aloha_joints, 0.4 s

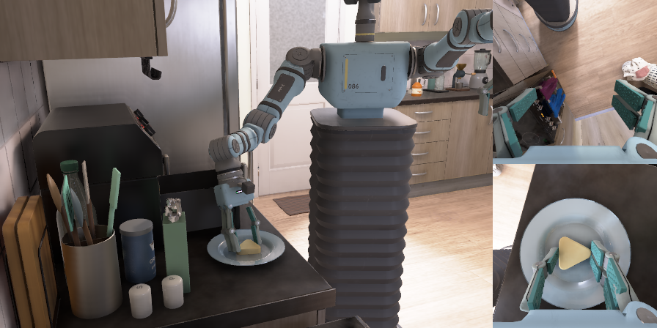R joints 46 26 45 -144 80 -55, 543 -373 31, 30 22 -93, 59 -81 0, 55. L joints 105 0 2 0 -107 0, 553 212 336, 0 0 -100, 0 100 0, 120. Torso joints 463. Camera 1483 -312 500, -96 -6 -28, -5 100 -2
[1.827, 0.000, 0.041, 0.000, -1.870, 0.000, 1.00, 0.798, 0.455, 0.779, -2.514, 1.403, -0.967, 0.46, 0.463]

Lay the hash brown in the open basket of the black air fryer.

[1.835, 0.001, 0.026, 0.000, -1.862, -0.001, 1.00, 0.856, 0.464, 0.816, -2.544, 1.503, -0.914, 0.44, 0.463]
